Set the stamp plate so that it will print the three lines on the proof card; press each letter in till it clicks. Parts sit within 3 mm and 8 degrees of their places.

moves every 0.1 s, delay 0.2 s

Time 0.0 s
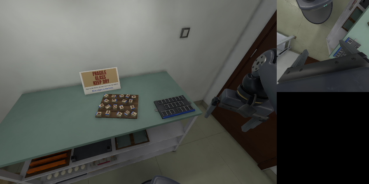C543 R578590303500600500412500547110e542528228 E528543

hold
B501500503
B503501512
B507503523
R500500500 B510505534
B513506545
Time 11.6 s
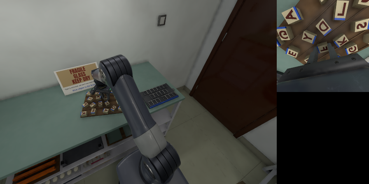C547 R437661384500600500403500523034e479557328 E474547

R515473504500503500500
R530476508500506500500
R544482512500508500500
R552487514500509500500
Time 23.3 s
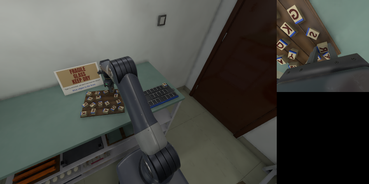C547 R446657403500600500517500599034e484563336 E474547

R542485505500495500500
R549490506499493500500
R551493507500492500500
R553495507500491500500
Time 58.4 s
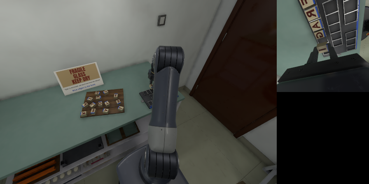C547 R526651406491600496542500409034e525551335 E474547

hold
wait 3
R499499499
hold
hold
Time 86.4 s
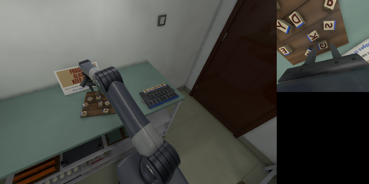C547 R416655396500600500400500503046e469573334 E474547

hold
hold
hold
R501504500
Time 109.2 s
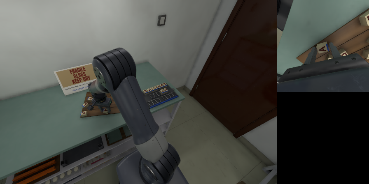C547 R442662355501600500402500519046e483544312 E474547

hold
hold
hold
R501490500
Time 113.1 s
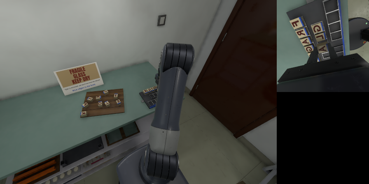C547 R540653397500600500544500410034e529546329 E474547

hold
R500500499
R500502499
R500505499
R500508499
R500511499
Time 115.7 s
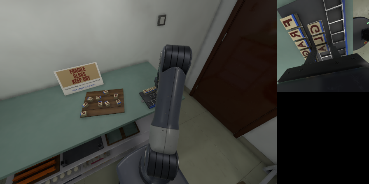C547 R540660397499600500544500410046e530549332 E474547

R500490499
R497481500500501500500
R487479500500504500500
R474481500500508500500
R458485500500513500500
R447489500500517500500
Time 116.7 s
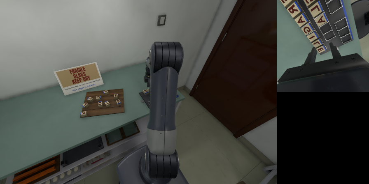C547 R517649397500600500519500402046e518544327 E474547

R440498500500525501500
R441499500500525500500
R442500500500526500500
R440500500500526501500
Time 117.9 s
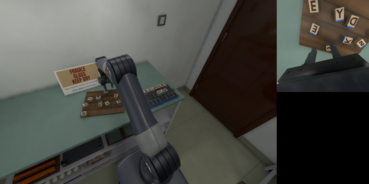C547 R440651399501600500425501434046e482560333 E474547

R496506500
R500501500
R501499500500500500500
hold
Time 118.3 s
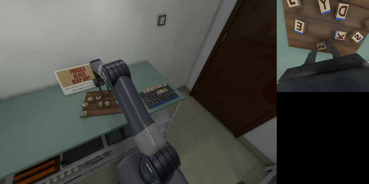C547 R432655399500600500420500440046e477565335 E474547

hold
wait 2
R502499499
R503499499
hold
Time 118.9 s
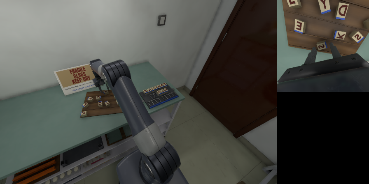C547 R432655399500600500420500440046e477566335 E474547

hold
hold
R500505502
R500510504
R501513503
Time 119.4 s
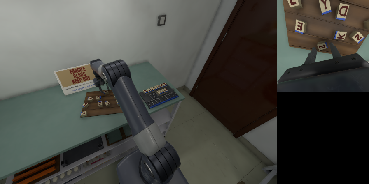C547 R433655399500600500420500440046e477565335 E474547

R501512500
R501509499
R501505499
R501502500
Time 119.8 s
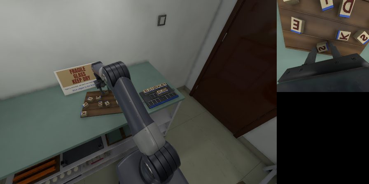C547 R432661400500600500420500440046e477568336 E474547

hold
hold
R501499499500500500478
hold
hold
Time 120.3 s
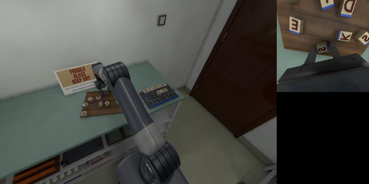C547 R432662400500600500420500440046e476569337 E474547

hold
hold
hold
R501489500
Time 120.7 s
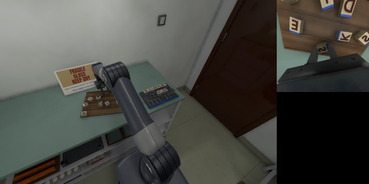C547 R432662400500600500420500440034e476569337 E474547

R503479499500499500500
R514475498500496500500
R528477498500491500500
R544481498500485500500
R557486497500481500500
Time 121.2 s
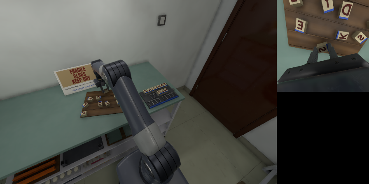C547 R433656400500600500421500439034e479565335 E474547

R563490496500478500500
R564493495500475499500
R564495495500473499500
R564495496500472499500
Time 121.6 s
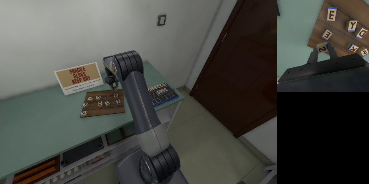C547 R454649399500600500437500422034e491553331 E474547

R565496496500471499500
R564497496500471500500
R565498495500472500500
R565499495500473499500
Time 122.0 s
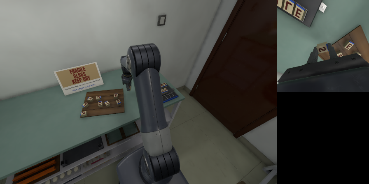C547 R485647397500600500479500402034e504546327 E474547

R563500495500474499500
R562502496500476499500
R556505497500480499500
R546509497500485499500
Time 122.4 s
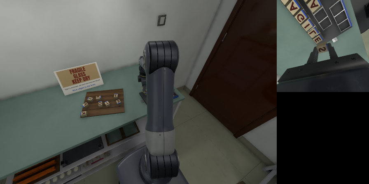C547 R512647395500600500519500402034e517543325 E474547

R531512497500490500500
R515511498500494500500
R506507499
hold
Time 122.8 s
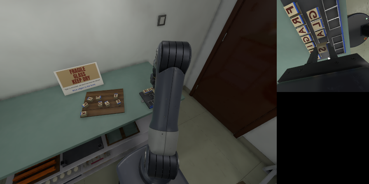C547 R532651394500600500541500409034e525544326 E474547

hold
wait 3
R499499500
hold
R499500499
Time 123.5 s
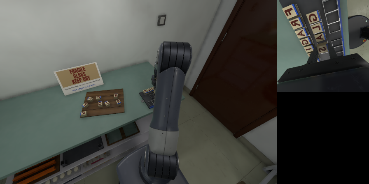C547 R533653394500600500543500410034e526544327 E474547

hold
hold
R500502499501499500500
R501506499
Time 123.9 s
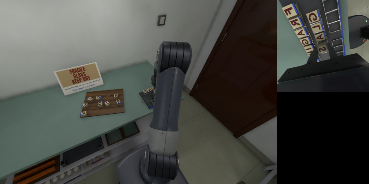C547 R533653394500600500543500410034e526544327 E474547

R501510499
R500513499
R500512500
R500510499
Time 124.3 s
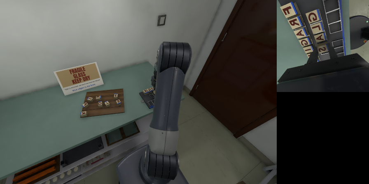C547 R533655394500600501544500410034e526545328 E474547

R500509499
R500511499
R500513499
R500517498
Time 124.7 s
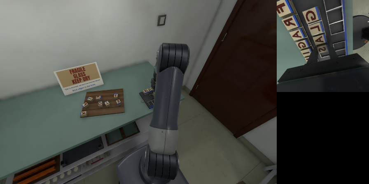C547 R533660394500600501544500410034e526547330 E474547

R500518498
hold
hold
R500509498
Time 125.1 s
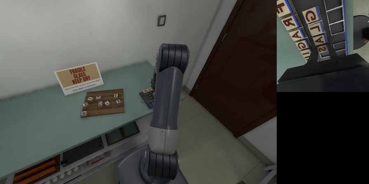C547 R533661394500600500544500410034e526548332 E474547

R500502498
R500500498
R500500498500500500512
hold
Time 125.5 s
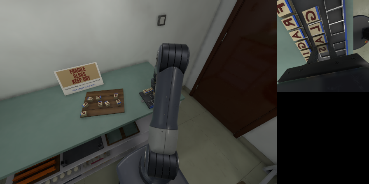C547 R533660394500600501544500410034e526547330 E474547

hold
hold
hold
hold
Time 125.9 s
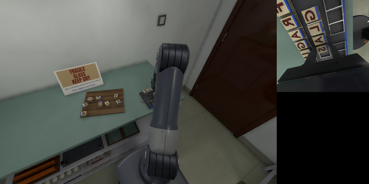C547 R533661393500600500544500410046e526547330 E474547

R500490500
R497481499500501500500
R487479498500506500500
R473482497500511500500
R458486496500518500500
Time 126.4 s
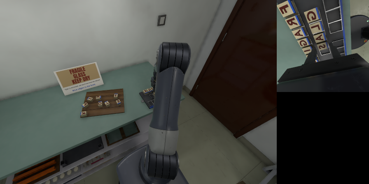C547 R533657393500600500544500410046e526545328 E474547

R447490494500523500500
R442493494500526500500
R442495494500529501500
R444497494500530501500
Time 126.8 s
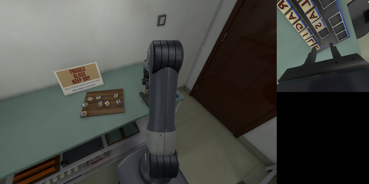C547 R513650391501600500515500401046e518542324 E474547

R445497494500531501500
R447498494500531501500
R448499494500531501500
R448499495500532501500
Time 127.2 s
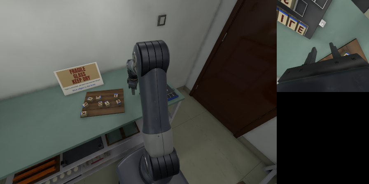C547 R489649389501600500471500404046e508542323 E474547

R448498495500532501500
R448499494500532501500
R448500494500532501500
R446500494500533501500
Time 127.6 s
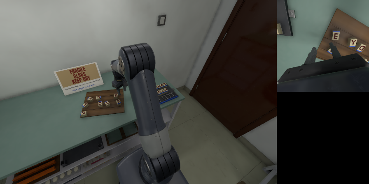C547 R466648387500600500430501429046e497545323 E474547

R445500495500533501500
R443501494500533501500
R442502494500532501500
R442503494500530501500
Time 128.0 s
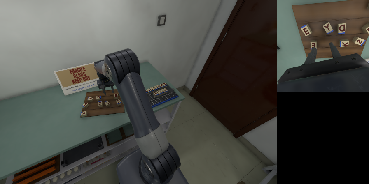C547 R445648385500600500407500464046e486550324 E474547

R444505494500527500500
R450507494500522500500
R460509495500517501500
R475509497500512501500
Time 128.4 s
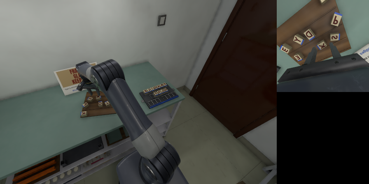C547 R419650383501600500400501508046e472560326 E474547

R487509498500507501500
R495506500
R500502500
hold
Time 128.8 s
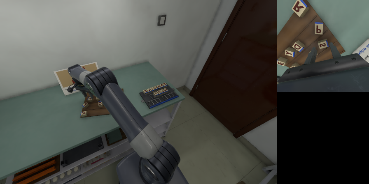C547 R407654381501600500404501527046e464569327 E474547

hold
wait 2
R503499499
hold
hold
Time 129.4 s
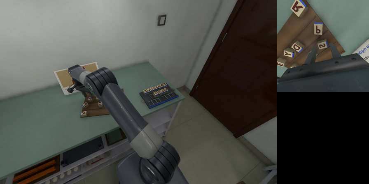C547 R406655382500600500404500528046e464569327 E474547

R501499500
hold
R501500500
R500504500
R499509500501501500500
R500511500
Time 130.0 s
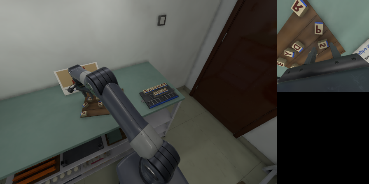C547 R407655382500600500404500527046e464569327 E474547

R501511499
R501509500
R501506500
R501502500
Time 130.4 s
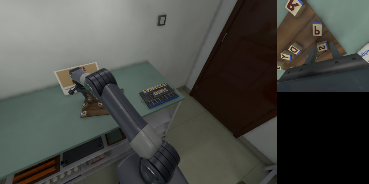C547 R406660382500600501404500528046e463571327 E474547

hold
R501499499500500500478
hold
hold
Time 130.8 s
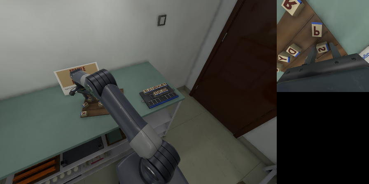C547 R406662382500600501404500528046e463572328 E474547

hold
hold
hold
R502489500
R502479499
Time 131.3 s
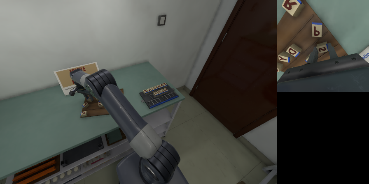C547 R406662382500600500404500528034e463572328 E474547

R506473500500497500500
R514474500500493500500
R531479502500487500500
R546484503500481500500
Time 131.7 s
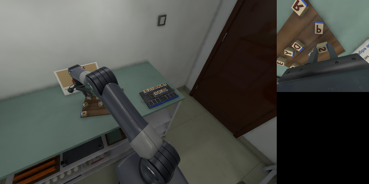C547 R408653382500600501403500525034e465569327 E474547

R556490504500475500500
R560493504500471499500
R562494504500468499500
R559495504500467499500
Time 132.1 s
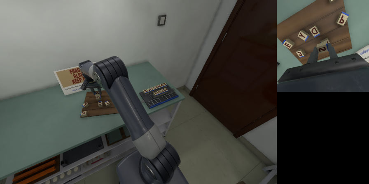C547 R428648383500600501400500494034e476556324 E474547

R557497503500466499500
R555498503500466500500
R553498503500467500500
R552498503500467499500
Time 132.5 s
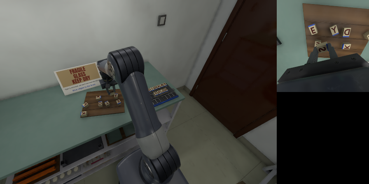C547 R453646385500600501415500447034e489547322 E474547

R552498504500467499500
R552499504500467499500
R552500503500468500500
R553500503500468500500
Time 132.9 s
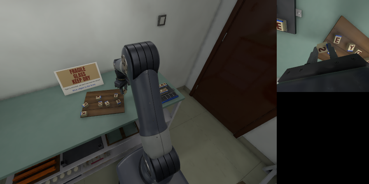C547 R475646387499600500450500413034e500542321 E474547

R553500503500468499500
R554501503500469499500
R557503504500470499500
R557504504501472500500
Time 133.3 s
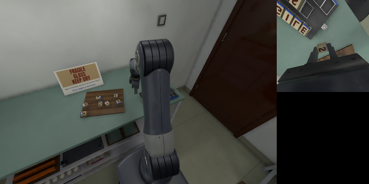C547 R498646388499600500496500400034e510540320 E474547

R551507503501476500500
R542509502500481499500
R528511501500487499500
R515510501500492499500
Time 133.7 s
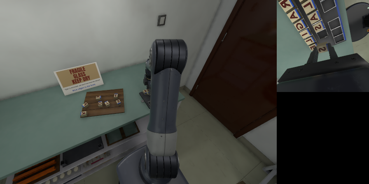C547 R518648390499600500531501405034e519540321 E474547

R506506500
hold
hold
hold
